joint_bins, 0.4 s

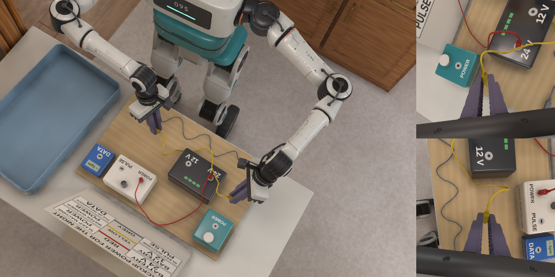R joints 96 10 -97 94 -92 71 13, 451 71 955, 15 20 -97, 95 -31 9, 11. L joints 73 73 -71 88 -84 69 -54, 538 409 954, 33 -27 -90, -88 -43 -20, 11. Torso joints 381. Base. Camera 929 408 2467, -33 -10 -94, -46 89 6

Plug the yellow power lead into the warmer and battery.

116 134 128 141 91 80 161 1 113 130 129 107 178 84 112 0 128 128 128 128
